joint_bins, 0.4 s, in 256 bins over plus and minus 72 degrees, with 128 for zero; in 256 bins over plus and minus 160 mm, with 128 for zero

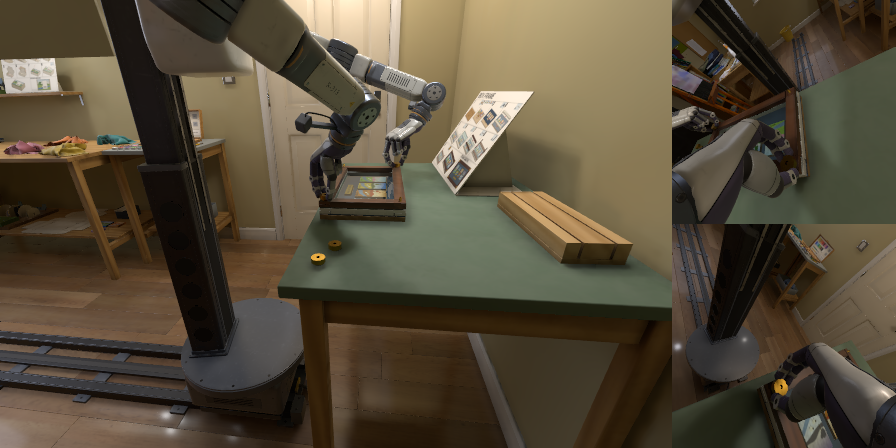R joints 46 63 -84 113 97 -56 -83, 312 -205 862, 0 0 -100, -47 88 0, 17, tips 16 30 124, 25 63 125, 6 62 125, -10 43 56, -22 42 51. L joints 67 1 -90 24 101 -100 -147, 554 94 861, 0 0 -100, 99 17 0, 18, tips 19 -30 124, 24 -63 126, 6 -62 125, -10 -42 56, -22 -42 51. Torso joints 809. Base. Camera 302 -887 1078, 4 92 -40, 100 -6 -3

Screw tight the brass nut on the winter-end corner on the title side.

128 128 128 128 128 128 128 7 128 128 128 128 127 128 128 128 128 128 128 128 128 128 128 128 127 128 127 128 128 127 7 126 127 128 128 128 128 128 128 128 128 128 128 128 128 128 128 128 128 128
